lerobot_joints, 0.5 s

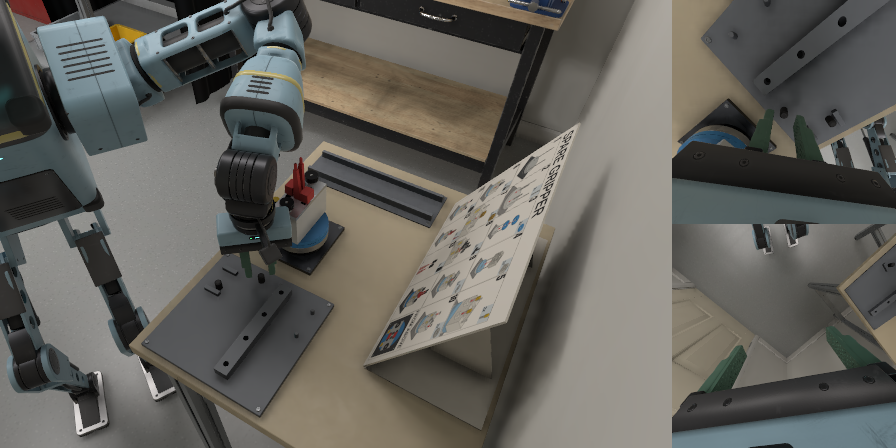R joints 158 18 -85 86 -54 107 -105, 429 -54 1186, 0 0 -100, 0 100 0, 110. L joints 4 115 18 121 -76 69 21, 412 391 897, 0 -1 -100, -30 -95 1, 28. Torso joints 355. Base. Camera 904 254 1554, -59 34 -74, 47 88 3
{"right_j1.pos": 158.5, "right_j2.pos": 18.0, "right_j3.pos": -85.4, "right_j4.pos": 85.8, "right_j5.pos": -54.0, "right_j6.pos": 107.0, "right_j7.pos": -105.2, "right_grip.pos": 100, "left_j1.pos": 3.7, "left_j2.pos": 115.1, "left_j3.pos": 18.1, "left_j4.pos": 121.2, "left_j5.pos": -75.6, "left_j6.pos": 69.3, "left_j7.pos": 21.0, "left_grip.pos": 26, "t1.pos": 354.8, "forward.pos": 0.0, "left.pos": 0.0, "turn_left.pos": 0.0}

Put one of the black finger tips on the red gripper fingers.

{"right_j1.pos": 158.5, "right_j2.pos": 18.1, "right_j3.pos": -85.4, "right_j4.pos": 85.8, "right_j5.pos": -54.0, "right_j6.pos": 107.0, "right_j7.pos": -105.2, "right_grip.pos": 100, "left_j1.pos": 1.2, "left_j2.pos": 115.2, "left_j3.pos": 17.3, "left_j4.pos": 121.8, "left_j5.pos": -78.2, "left_j6.pos": 66.5, "left_j7.pos": 22.3, "left_grip.pos": 21, "t1.pos": 354.8, "forward.pos": 0.0, "left.pos": 0.0, "turn_left.pos": 0.0}
